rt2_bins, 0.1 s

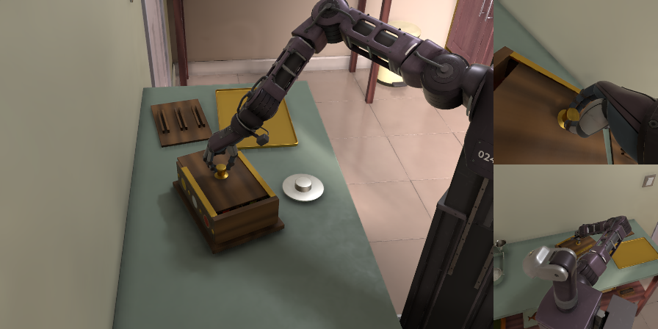R 317 -577 118, -1 -4 -100, 72 -69 2, 21, tips 13 23 104, 20 56 105, 5 57 105, -8 31 53, -18 33 44. Base. Camera 1046 96 914, -61 -49 -62, -63 77 1

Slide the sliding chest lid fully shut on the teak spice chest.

0 130 131 128 128 128 128 237 128 128 128 128 128 128 128 128 128 128 128 128 128 128 128 128 128 128
